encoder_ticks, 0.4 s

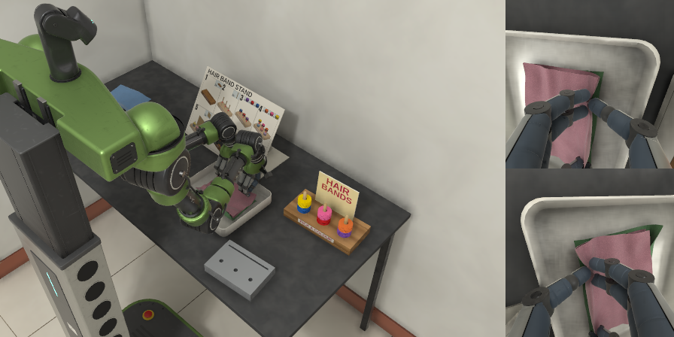R joints -18 21 78 -7 -79 -159, 561 -63 817, -33 2 -94, -94 5 33, 0, tips 0 -7 143, 12 8 145, -12 8 145. L joints -18 21 77 -6 -78 -164, 567 61 818, -33 2 -95, 94 -4 -33, 0, tips 0 7 143, 12 -8 145, -12 -8 145. Torso joints 635. Base. Camera -433 -984 2214, 54 49 -69, 67 -75 0
1843,2281,2937,1964,1146,239,0,0,-7,143,12,8,145,-12,8,145,1841,2290,2925,1981,1160,181,0,0,7,143,12,-8,145,-12,-8,145,635,0,0,2048

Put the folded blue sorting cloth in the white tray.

1838,2265,2980,1948,1160,243,20,0,-20,146,12,18,147,-12,19,146,1838,2271,2970,1968,1179,188,19,0,19,145,12,-19,147,-12,-19,146,635,0,0,2048
